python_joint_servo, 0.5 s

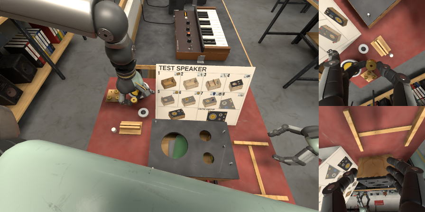R joints 111 91 -119 112 -73 30 -73, 363 -370 963, -6 57 -82, -99 -11 0, 70, tips 0 -45 145, 23 44 147, 0 43 147, -23 43 147. L joints 119 42 -116 130 -72 12 142, 409 190 1010, 0 1 -100, -84 55 1, 20, tips 0 19 144, 23 -85 143, 0 -19 146, -23 -77 145. Torso joints 762. Base. Camera 121 15 1474, 52 12 -85, 23 -97 0
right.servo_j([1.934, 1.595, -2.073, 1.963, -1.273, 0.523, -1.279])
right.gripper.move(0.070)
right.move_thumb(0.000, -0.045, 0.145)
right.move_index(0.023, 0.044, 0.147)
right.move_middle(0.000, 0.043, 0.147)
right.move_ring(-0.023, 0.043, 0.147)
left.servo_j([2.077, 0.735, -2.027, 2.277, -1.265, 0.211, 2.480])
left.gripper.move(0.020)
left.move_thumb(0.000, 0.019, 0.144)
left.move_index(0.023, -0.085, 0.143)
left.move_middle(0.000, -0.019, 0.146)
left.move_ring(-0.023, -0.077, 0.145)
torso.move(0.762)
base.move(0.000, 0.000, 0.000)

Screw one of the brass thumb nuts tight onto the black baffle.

right.servo_j([1.935, 1.595, -2.072, 1.965, -1.274, 0.523, -1.277])
right.gripper.move(0.071)
right.move_index(0.023, 0.043, 0.147)
right.move_ring(-0.023, 0.044, 0.147)
left.servo_j([2.038, 0.517, -1.944, 2.333, -1.200, 0.207, 2.701])
left.gripper.move(0.005)
left.move_thumb(0.000, -0.001, 0.136)
left.move_index(0.023, -0.089, 0.139)
left.move_middle(0.000, 0.011, 0.131)
